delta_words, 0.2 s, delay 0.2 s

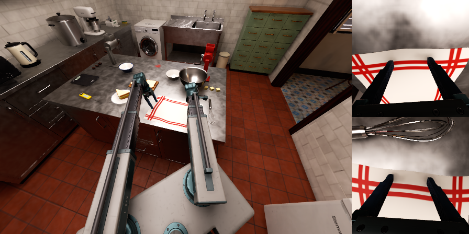R 160 684 572, 28 95 -10, -31 0 -95, 72. L -177 683 683, 29 95 -10, 31 0 95, 72. Camera 703, 0 78 62, 100 0 0

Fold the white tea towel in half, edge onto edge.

R left 4 near 1 tipaway 0 L left 3 down 6 near 4 tipaway 2 tipleft 5
